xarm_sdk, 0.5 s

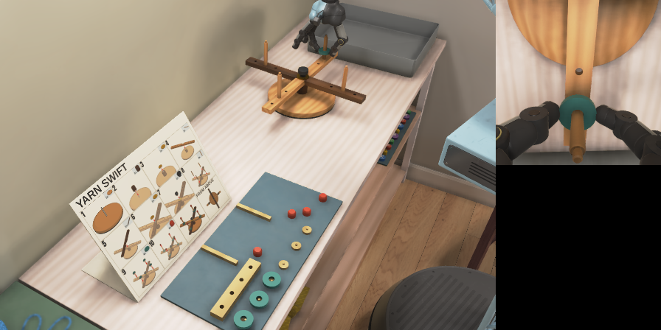R 836 -185 131, 0 0 -100, 98 21 0, 37, tips 0 -32 175, 30 98 175, 0 28 177, -30 94 177. Base. Camera -171 1125 1006, 55 -52 -65, -69 -73 -1
arm.set_servo_cartesian([836.1, -185.3, 130.9, 179.9, -0.2, 102.4])
arm.set_gripper_position(206)
arm.move_thumb(0.0, -32.2, 175.4)
arm.move_index(30.3, 98.4, 175.2)
arm.move_middle(0.0, 27.9, 177.4)
arm.move_ring(-30.3, 94.3, 176.7)
base.move(0.0, 0.0, 0.0)

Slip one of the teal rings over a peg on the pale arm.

arm.set_servo_cartesian([835.6, -185.1, 106.2, 179.9, -0.2, 102.4])
arm.set_gripper_position(218)
arm.move_thumb(0.0, -33.2, 175.4)
arm.move_index(30.3, 97.7, 175.3)
arm.move_middle(0.0, 29.1, 177.5)
